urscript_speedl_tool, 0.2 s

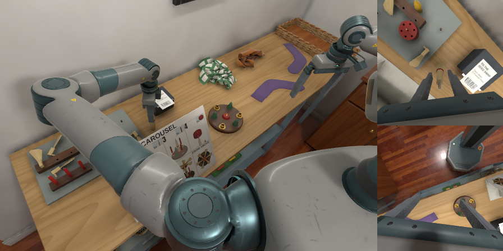R 528 560 605, 0 100 0, -98 0 -18, 128. L -105 776 623, 0 100 -1, -1 1 100, 50. Base. Camera 885, 7 80 59, 100 -9 0

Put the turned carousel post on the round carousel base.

speedl(in_tool([0.000, 0.000, 0.000, 0.00, 0.00, 0.00]), a=5) # right
rq_move(0) # right
speedl(in_tool([-0.003, 0.000, 0.099, 0.00, 0.00, 0.00]), a=5) # left
rq_move(156) # left
set_base([0.000, 0.000, 0.00])
